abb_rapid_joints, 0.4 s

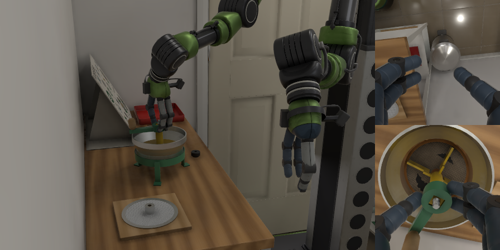R joints -39 42 40 -38 -94 -72, 585 107 154, 0 0 -100, -39 92 0, 29, tips 0 -25 146, 12 20 147, -12 21 147. L joints 47 9 101 -21 -75 -148, 387 610 208, 0 0 -100, 17 98 0, 39, tips 0 29 146, 12 -28 147, -12 -27 147. Torso joints 774. Base. Camera 737 1267 569, -19 -92 -34, -98 20 -1
T_ROB_R: MoveAbsJ [-39.4,42.2,39.9,-38.0,-94.0,-72.3], vmax, fine, tool0;
T_ROB_R: g_MoveTo 28.6;
T_ROB_R: Set_thumb [0.0,-25.5,145.7];
T_ROB_R: Set_index [11.5,19.7,146.6];
T_ROB_R: Set_middle [-11.5,20.7,147.0];
T_ROB_L: MoveAbsJ [47.4,9.0,101.0,-20.8,-75.4,-148.4], vmax, fine, tool0;
T_ROB_L: g_MoveTo 39.4;
T_ROB_L: Set_thumb [0.0,29.0,145.6];
T_ROB_L: Set_index [11.5,-27.6,146.6];
T_ROB_L: Set_middle [-11.5,-27.4,146.7];
Set_torso [773.6];
Set_base [0.0,0.0,0.0];

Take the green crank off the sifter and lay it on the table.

T_ROB_R: MoveAbsJ [-39.4,41.5,42.4,-38.1,-95.3,-73.4], vmax, fine, tool0;
T_ROB_R: g_MoveTo 11.6;
T_ROB_R: Set_thumb [0.0,-9.5,140.2];
T_ROB_R: Set_index [11.5,8.1,142.9];
T_ROB_R: Set_middle [-11.5,11.1,143.0];
T_ROB_L: MoveAbsJ [47.5,9.0,101.0,-20.7,-75.5,-148.4], vmax, fine, tool0;
T_ROB_L: g_MoveTo 40.0;
T_ROB_L: Set_thumb [0.0,29.3,145.9];
T_ROB_L: Set_index [11.5,-27.7,146.8];
T_ROB_L: Set_middle [-11.5,-27.7,146.8];
Set_base [0.0,0.2,0.0];
